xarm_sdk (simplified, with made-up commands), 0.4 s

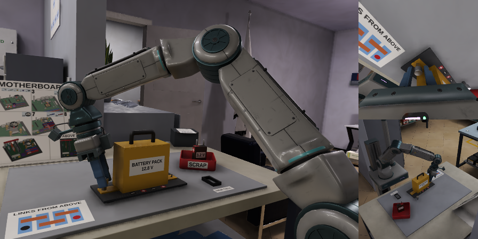R 525 223 50, -15 -27 -95, 88 -48 0, 30. Base. Camera -86 383 289, 85 -52 -12, -52 -85 6
arm.set_servo_cartesian([525.1, 222.9, 49.7, 180.0, 18.2, 61.3])
arm.set_gripper_position(229)
base.move(0.0, 0.0, 0.0)

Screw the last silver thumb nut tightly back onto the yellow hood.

arm.set_servo_cartesian([532.5, 221.8, 68.5, 180.0, 18.3, 58.7])
